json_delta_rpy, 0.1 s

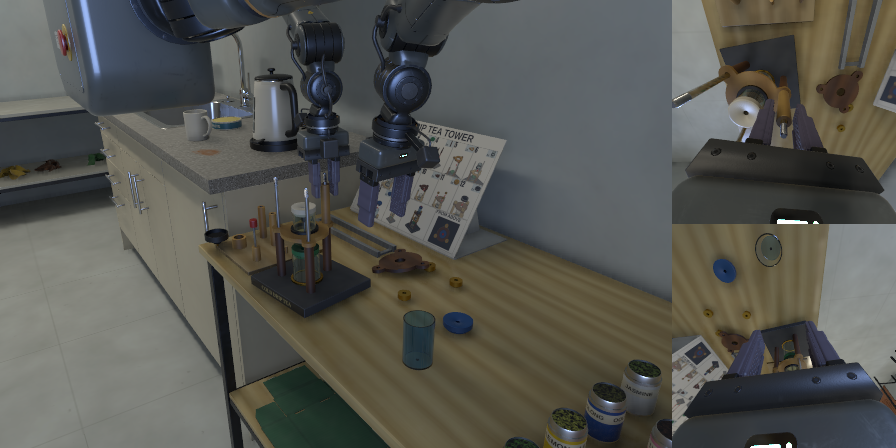R 295 -257 1009, -2 17 -98, -100 -8 1, 58. L 342 -2 969, 1 1 -100, 98 -20 0, 28. Base. Camera -192 -880 1312, 50 78 -38, 84 -55 -2

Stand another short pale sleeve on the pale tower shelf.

{"left": {"position": {"x": 0.2, "y": 0.1, "z": 4.1}}}
